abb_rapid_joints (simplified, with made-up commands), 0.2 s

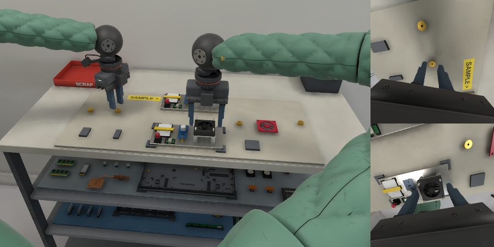R joints 114 44 -113 114 -77 78 -124, 702 -168 71, -1 0 -100, 16 -99 0, 70. L joints 110 38 -113 104 102 -76 136, 770 141 46, 0 0 -100, 97 -26 0, 28. Torso joints 482. Camera -11 -280 569, 79 19 -58, 24 -97 1
T_ROB_R: MoveAbsJ [113.7,44.3,-113.2,114.1,-77.3,77.7,-123.9], v10, fine, tool0;
T_ROB_R: g_MoveTo 69.7;
T_ROB_L: MoveAbsJ [109.8,38.5,-112.8,104.4,102.4,-76.3,136.3], v10, fine, tool0;
T_ROB_L: g_MoveTo 27.6;
Set_torso [482.4];

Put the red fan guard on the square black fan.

T_ROB_R: MoveAbsJ [114.9,46.0,-112.7,112.5,-75.9,79.7,-127.1], v200, fine, tool0;
T_ROB_L: MoveAbsJ [109.8,38.5,-112.8,104.4,102.4,-76.3,136.4], v10, fine, tool0;
